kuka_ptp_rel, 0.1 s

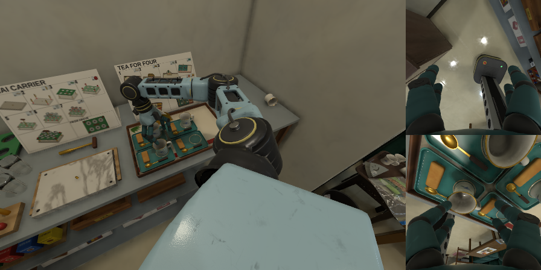R joints 59 67 -62 90 84 -103 116, 428 -394 906, -27 2 -96, -9 -100 1, 71, tips 18 -44 131, 19 43 131, -19 43 131, -19 -44 131. L joints 58 89 -44 130 -82 100 -35, 347 331 1031, 0 0 -100, 22 -98 0, 112, tips 19 66 131, 19 -66 131, -19 -66 131, -19 66 131. Torso joints 701. Base. Head -67 49. Camera 85 -71 1399, 26 -60 -75, -92 -40 0

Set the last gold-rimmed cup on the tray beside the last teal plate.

R: PTP_REL {A1 -1.41, A2 3.82, A3 0.21, A4 1.50, A5 1.06, A6 1.33, A7 -1.99}
R: GRIP(71.6)
L: PTP_REL {A1 -0.02, A2 -0.06, A3 -0.03, A4 -0.11, A5 -0.05, A6 0.01, A7 -0.06}
